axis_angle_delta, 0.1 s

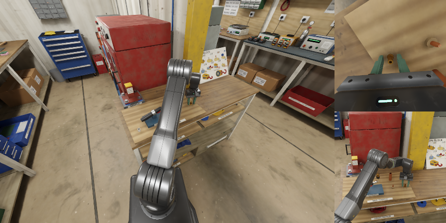R 653 -344 880, 0 0 -100, 0 100 0, 36. Camera -86 -16 1524, 72 -12 -69, -17 -99 0

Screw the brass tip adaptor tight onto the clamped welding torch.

position: 0.0 0.0 0.1; rotation: -0.03 -1.00 0.00 0.3; gripper: 0.0
